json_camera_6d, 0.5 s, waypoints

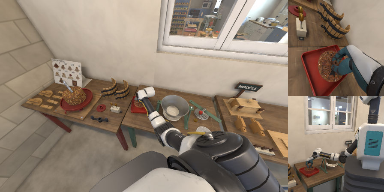R -34 49 897, 0 69 73, -56 -60 57, 11, tips 15 33 124, 23 58 126, 6 59 125, -10 43 56, -22 42 51. Base. Head -29 47. Camera 760, 0 -69 -73
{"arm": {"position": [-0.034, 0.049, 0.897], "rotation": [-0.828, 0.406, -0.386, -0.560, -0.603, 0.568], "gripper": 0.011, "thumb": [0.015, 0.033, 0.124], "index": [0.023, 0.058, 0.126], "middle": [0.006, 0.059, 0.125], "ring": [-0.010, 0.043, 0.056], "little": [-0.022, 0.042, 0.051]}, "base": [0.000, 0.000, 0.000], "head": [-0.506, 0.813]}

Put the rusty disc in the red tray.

{"arm": {"position": [-0.034, 0.078, 0.928], "rotation": [-0.828, 0.408, -0.384, -0.560, -0.605, 0.566], "gripper": 0.000, "thumb": [0.017, 0.056, 0.115], "index": [0.021, 0.044, 0.120], "middle": [0.005, 0.048, 0.119], "ring": [-0.010, 0.043, 0.056], "little": [-0.021, 0.041, 0.051]}, "base": [0.000, 0.000, 0.000], "head": [-0.505, 0.814]}
